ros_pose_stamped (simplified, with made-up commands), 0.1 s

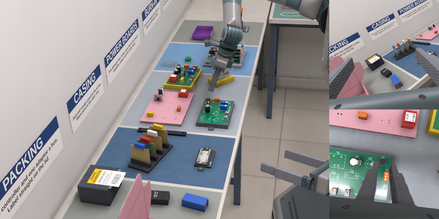R 561 -150 860, 33 -5 -94, -18 -98 -1, 23. L 380 593 1038, 82 -57 -7, -57 -77 -29, 128. Base. Camera 549 1652 1871, 11 -84 -53, -99 -8 -7
right_pose: {position: {x: 0.5615, y: -0.1502, z: 0.8596}, orientation: {x: 0.982, y: -0.090, z: 0.169, w: 0.012}}
right_gripper: {position: 0.0227}
left_pose: {position: {x: 0.3799, y: 0.5926, z: 1.0381}, orientation: {x: 0.658, y: -0.318, z: 0.673, w: 0.109}}
left_gripper: {position: 0.1280}
base: {forward: 0.0000, left: 0.0000, turn_left: 0.000}

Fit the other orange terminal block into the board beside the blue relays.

right_pose: {position: {x: 0.6194, y: -0.1301, z: 0.8738}, orientation: {x: 0.973, y: -0.088, z: 0.211, w: 0.019}}
right_gripper: {position: 0.0309}
left_pose: {position: {x: 0.3809, y: 0.5929, z: 1.0375}, orientation: {x: 0.658, y: -0.318, z: 0.673, w: 0.108}}
base: {forward: -0.0001, left: 0.0000, turn_left: 0.000}
